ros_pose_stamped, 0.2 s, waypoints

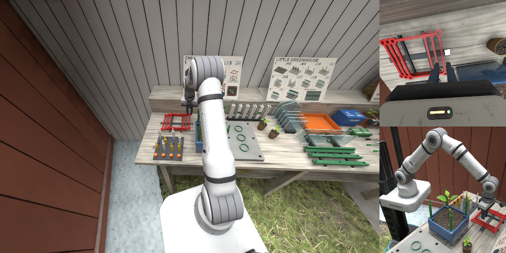R 653 -85 122, -2 1 -100, -40 -91 0, 17. Base. Head -18 48. Camera -1 126 735, 64 -21 -74, -31 -95 0
pose: {position: {x: 0.6531, y: -0.0849, z: 0.1219}, orientation: {x: -0.978, y: 0.206, z: 0.008, w: 0.002}}
gripper: {position: 0.0169}
base: {forward: 0.0000, left: 0.0000, turn_left: 0.000}
head: {pan: -0.313, tilt: 0.837}

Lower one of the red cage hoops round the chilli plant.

pose: {position: {x: 0.6533, y: -0.0848, z: 0.0906}, orientation: {x: -0.984, y: 0.181, z: 0.004, w: 0.002}}
head: {pan: -0.311, tilt: 0.837}
